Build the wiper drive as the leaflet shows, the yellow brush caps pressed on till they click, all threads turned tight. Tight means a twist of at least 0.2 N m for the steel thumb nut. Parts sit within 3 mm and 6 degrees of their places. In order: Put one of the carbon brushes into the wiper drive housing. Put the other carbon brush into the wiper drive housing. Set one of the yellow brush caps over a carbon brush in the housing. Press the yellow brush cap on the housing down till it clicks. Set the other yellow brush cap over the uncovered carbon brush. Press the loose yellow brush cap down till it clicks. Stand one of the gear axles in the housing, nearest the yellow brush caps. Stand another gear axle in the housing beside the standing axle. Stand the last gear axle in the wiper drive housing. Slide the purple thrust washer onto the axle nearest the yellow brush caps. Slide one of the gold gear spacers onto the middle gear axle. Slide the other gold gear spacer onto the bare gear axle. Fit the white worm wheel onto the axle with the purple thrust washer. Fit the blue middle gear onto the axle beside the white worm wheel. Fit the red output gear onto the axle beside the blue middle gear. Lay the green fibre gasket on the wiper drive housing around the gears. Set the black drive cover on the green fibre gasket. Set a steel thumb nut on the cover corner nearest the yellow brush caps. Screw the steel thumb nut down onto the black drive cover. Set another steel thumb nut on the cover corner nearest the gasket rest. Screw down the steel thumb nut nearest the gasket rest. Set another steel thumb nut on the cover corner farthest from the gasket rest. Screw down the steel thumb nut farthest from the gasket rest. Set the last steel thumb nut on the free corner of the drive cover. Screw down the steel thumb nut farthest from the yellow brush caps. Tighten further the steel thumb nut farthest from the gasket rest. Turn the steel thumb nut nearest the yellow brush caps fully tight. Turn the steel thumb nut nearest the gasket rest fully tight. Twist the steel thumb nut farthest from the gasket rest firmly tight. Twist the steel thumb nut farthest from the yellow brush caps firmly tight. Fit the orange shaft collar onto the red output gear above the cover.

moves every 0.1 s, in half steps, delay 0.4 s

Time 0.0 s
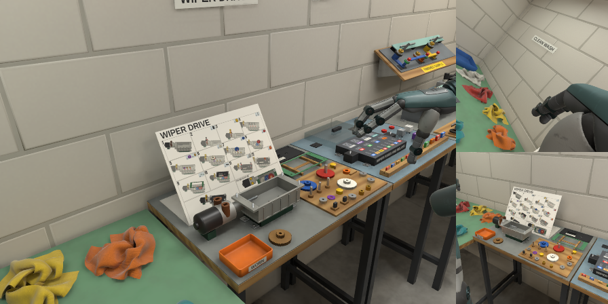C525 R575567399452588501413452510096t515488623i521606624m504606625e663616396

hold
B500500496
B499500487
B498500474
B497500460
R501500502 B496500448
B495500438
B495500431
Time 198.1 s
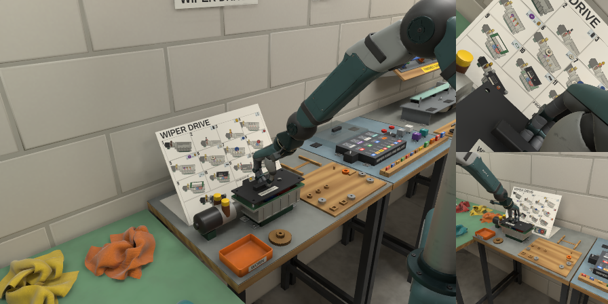C525 R525627472499600502438498578011t514533624i521559625m504559626e587516399

R500508500
hold
hold
hold
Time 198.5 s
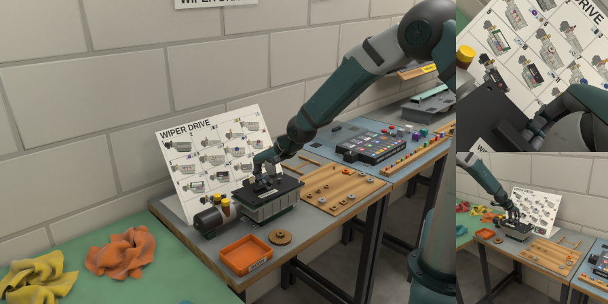C525 R525629472499600502438498578011t514533624i521559625m504559626e586517400

R502500499t501510497i500494498m500496498
Rt500500499i500499500m500499500
Rt500498500i500502500m500502500
Rt500496500i500504500m500504500
Rt500494500i500507499m500508499
Ri500506500
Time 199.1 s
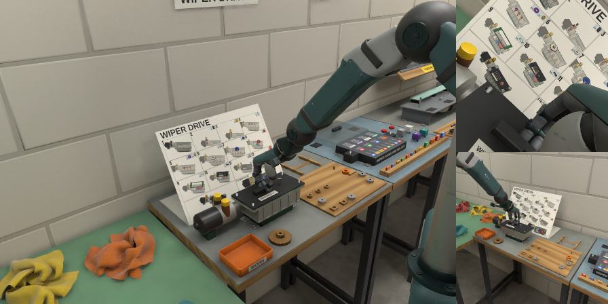C525 R525630472499600502438498578012t515533624i521559625m504559626e586518401

Rt500498500m500504500
hold
R503480500t501501500m500499500
R508448497m500499500
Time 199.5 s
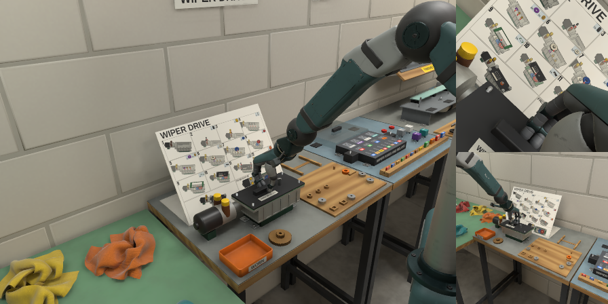C525 R525630472499600502438498578023t514528624i521564625m504565625e586518401

R529442489500504500500
R567472477499508498500
R593508468499510498500
R599528466499512498500
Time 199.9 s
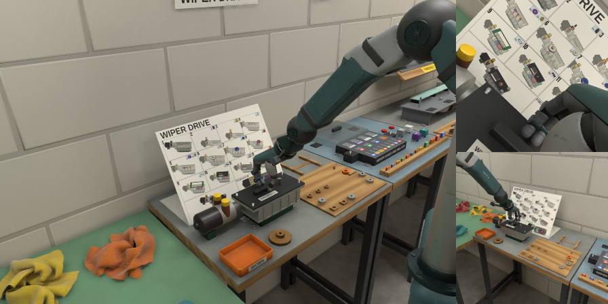C525 R525628472499600502438498578026t515527624i521567625m504567625e587517400

R599536466497512500500
R598540465497514500500
R597540467497514500500
R592536471499512498500
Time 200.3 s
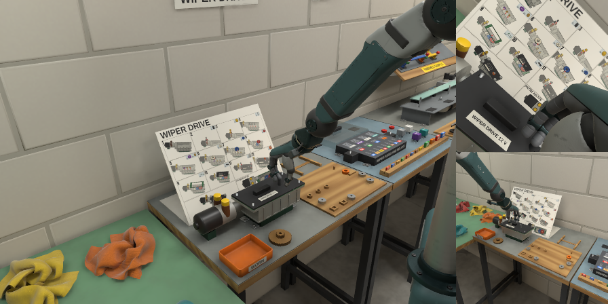C525 R540624467499600502442498581025t515527624i521567625m504567625e593508396

R570528477499510498500
R536514489
hold
hold
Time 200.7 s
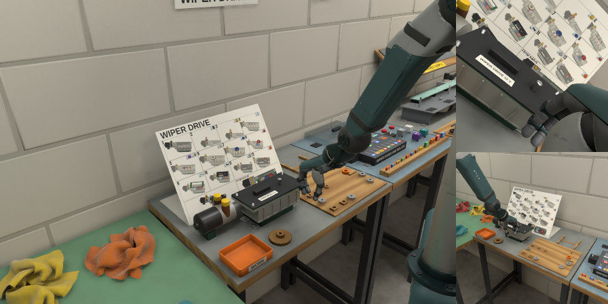C525 R559632460499600500450499587025t515527624i521567625m504567625e600505396

hold
Rt500499500i500502500
Rt500491502i499511502m500492494
Rt500477502i497525502m501479476
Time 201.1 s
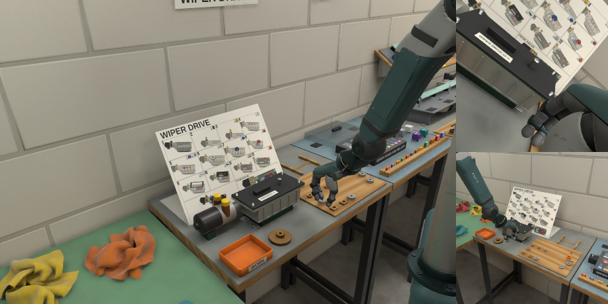C525 R566635457500600500453500588025t515527624i521567625m504567625e602504397

Rt500468500i495531499m502478461
Rt500470497i495526496m501488460
Ri498515496m500497474
Ri499506498m501499491
Rm501500496
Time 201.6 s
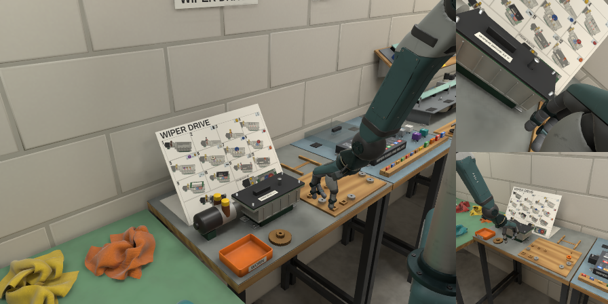C525 R566635458500600500453500588041t515512627i519585628m505550609e602504397

hold
B502500499
B513500498
B528500497
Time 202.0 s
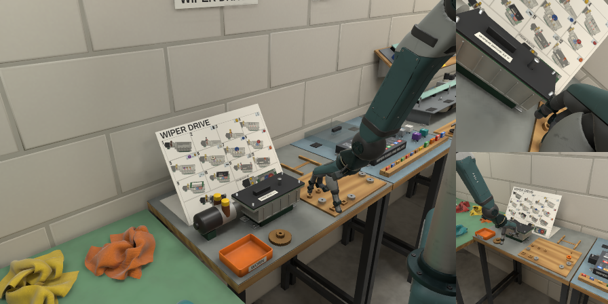C525 R566635458500600500453500588071t515488623i516605624m506543576e602504397

B540500496
B542500495
R499500498 B534500496
B517500498
hold
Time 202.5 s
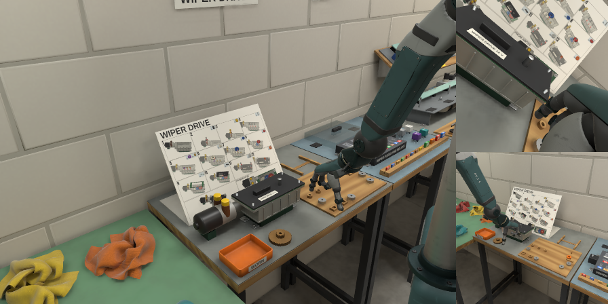C525 R569634461500600500454500589072t515488623i516606624m506544575e605504401

hold
hold
hold
hold
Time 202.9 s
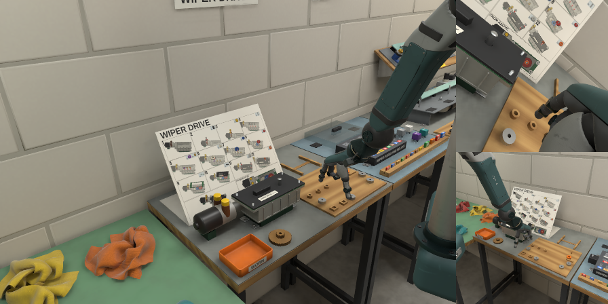C525 R579635475500600500455500589072t515488623i516606624m506544575e614504413

hold
hold
R505502504t500514502i500485502
R509504506500502500500t500516502i500482502
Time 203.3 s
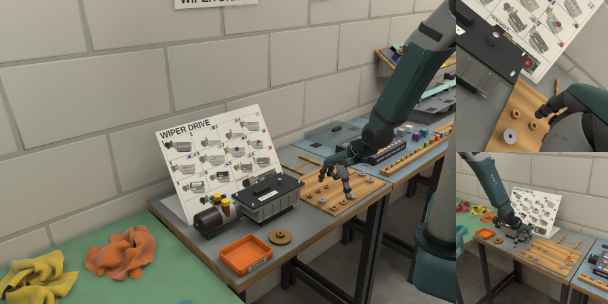C525 R578635474500600500455500589072t515488623i516606624m506544575e613504412

R509504506t500514501i500485501
R510504507500504500500t500509500i500489500
R512504506t500508499i500489500
R512504506t500510500i500489500
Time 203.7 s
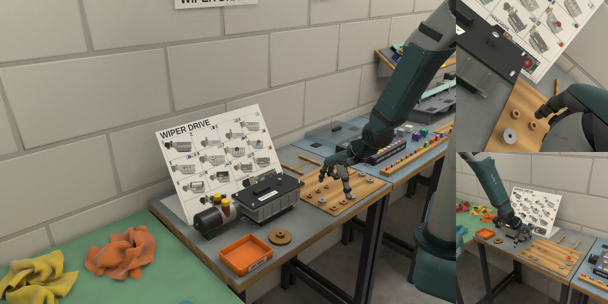C525 R578635474500600500455500589067t515491624i515602625m506544575e614504412

R510504507500502500500t500510500i500489500
R510506507500504500500t500510500i500495500
R510506507t500509500i500496500
R510504507500502500500t500502499i500494499m500500499
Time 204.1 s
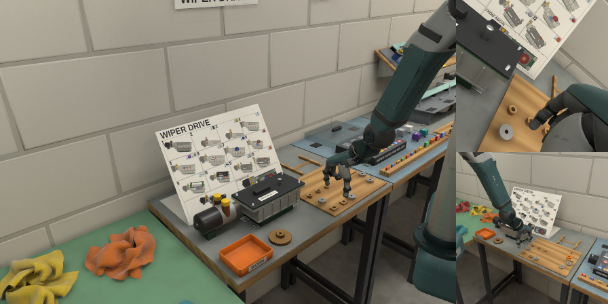C525 R580636475500600500457500590041t515507625i516582626m506544575e614505414

R512504506500502500500t500502500i499498500m499500500
R516508508500504500500t500505499i500494499m500500499
R536518523501510502500t501512498i501490498m500500497
R558528540501516502500t500501500i500502500m500500501
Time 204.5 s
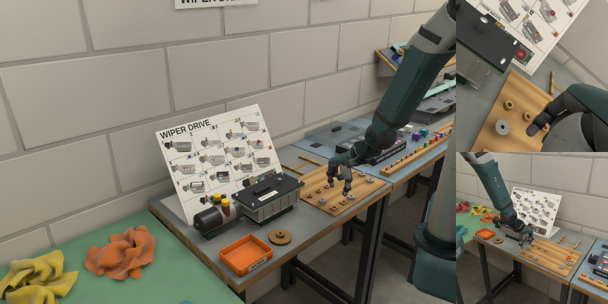C525 R582637477500600500458500591024t515519625i516573626m506544575e615506415

R565532542500516500500m500500501
R556526536500514500500m500500502
R534516520
R515504507
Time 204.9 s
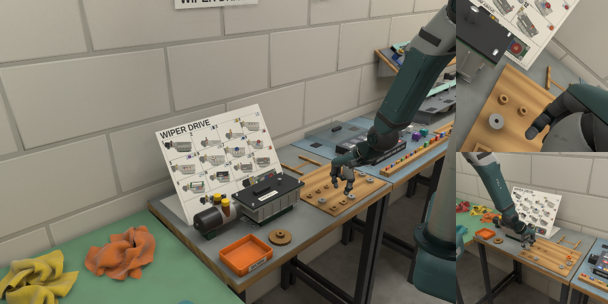C525 R586639479500600500462500592015t515525624i516566625m506544573e616508417

R506500501
hold
R501502502
R501512502500500500500
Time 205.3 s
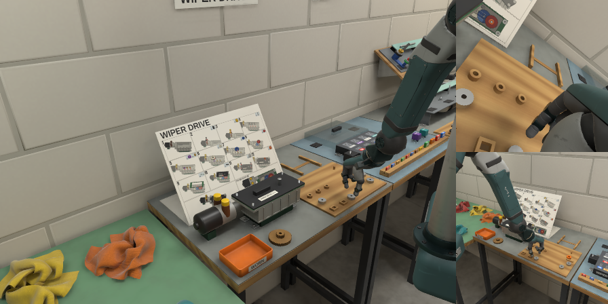C525 R597644486500600500471500596020t515523624i515571625m506544574e620512423

R503522500t500506500i500495500
R503528500
R502528499i500495500
Rt500504500i500495500
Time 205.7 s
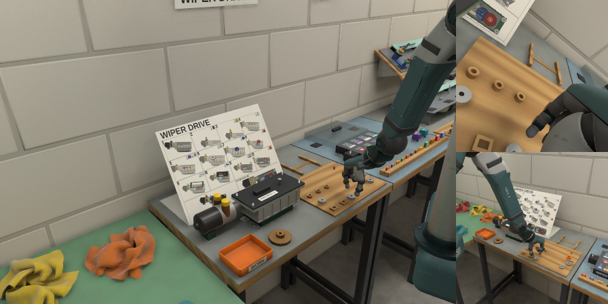C525 R597645487500600500471500596020t515523624i515571625m506544574e620512424

R500506500t500501500i500495500
Rt500502499i500497499
Rt501508498i501493498m500500498
Rt501513496i501490496m500500497
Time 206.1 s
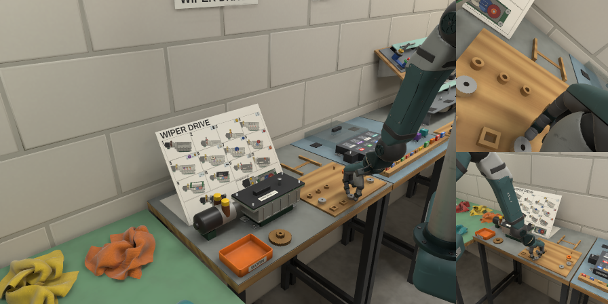C525 R598650487500600500471500596012t515528624i515567626m506543574e620516427

Ri502489497m500500497
R502494499t501513497i502488497m500500497
R500466500m500500497
R496436498m500500497
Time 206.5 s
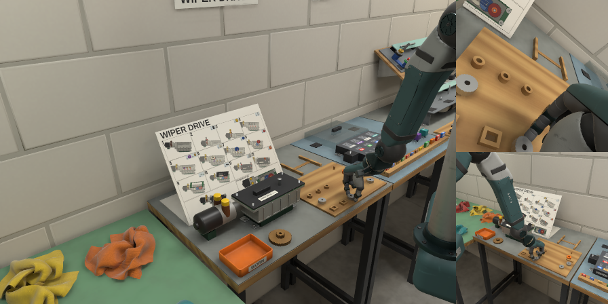C525 R598650487500600500471500596011t515528624i515564625m506544574e619517427

R475420493500494500500m500500497
R449422487500488500500
R422440484500482500500m500500497
R404458480500480500500
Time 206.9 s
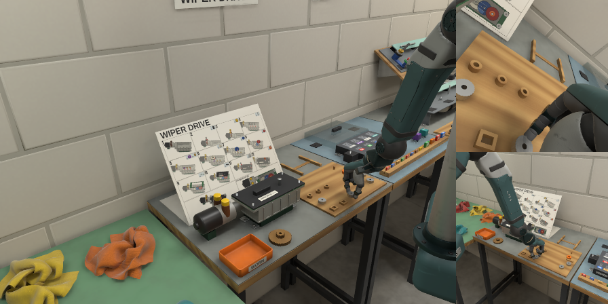C525 R598648487500600500471500596009t515530624i516564625m506544570e620515426

R396472479500478500500m500500497
R392476476500478500500
R391478475498478501500
R391476475498480501500m500501498
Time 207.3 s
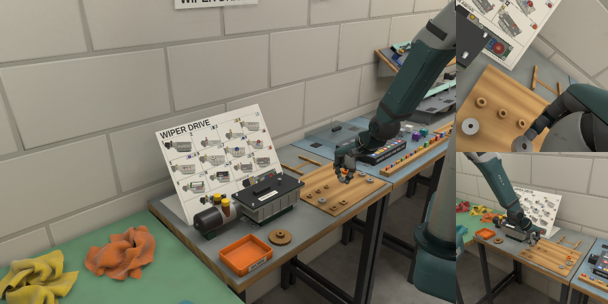C525 R586632484500600501462500593009t515530624i516564625m507544566e619505416

R392478476500480500500
R394478475501480502500
R393476474501480502500
R393476474500482500500
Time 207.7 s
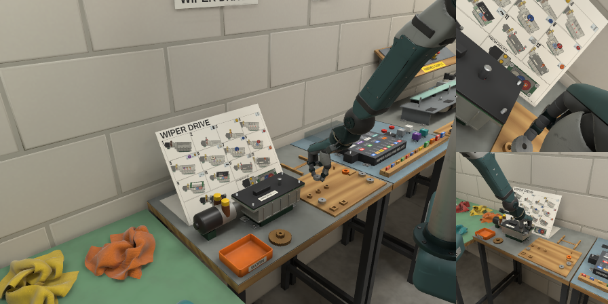C525 R564627480500600500448500586009t515530624i516564625m507544564e611504411

R391476475500482500500
R394478475500484500500
R394478475501484502500
R395482474501484502500
